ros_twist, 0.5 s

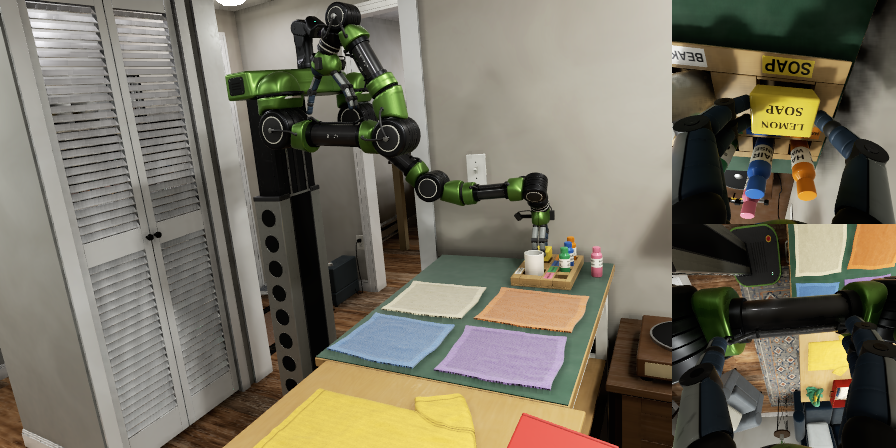R 261 -208 1442, 0 0 -100, 100 0 0, 126, tips 0 -75 146, 12 74 147, -12 74 147. L 701 314 891, 0 0 -100, 0 100 0, 65, tips 0 41 145, 12 -42 147, -12 -42 146. Base. Camera 1072 -1461 1437, -54 81 -22, 84 53 -12

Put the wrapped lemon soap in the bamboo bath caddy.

right_twist: {linear: {x: 0.000, y: 0.000, z: 0.000}, angular: {x: 0.00, y: 0.00, z: 0.00}}
right_gripper: {position: 0.126}
right_thumb: {thumb_x: 0.000, thumb_y: 0.000, thumb_z: 0.000}
right_index: {index_x: 0.000, index_y: 0.000, index_z: 0.000}
right_middle: {middle_x: 0.000, middle_y: 0.000, middle_z: 0.000}
left_twist: {linear: {x: 0.000, y: 0.003, z: -0.015}, angular: {x: 0.00, y: 0.00, z: 0.00}}
left_gripper: {position: 0.050}
left_thumb: {thumb_x: 0.000, thumb_y: 0.000, thumb_z: 0.000}
left_index: {index_x: 0.000, index_y: 0.000, index_z: 0.000}
left_middle: {middle_x: 0.000, middle_y: 0.000, middle_z: 0.000}
cmd_vel: {linear: {x: 0.000, y: 0.000}, angular: {z: 0.000}}
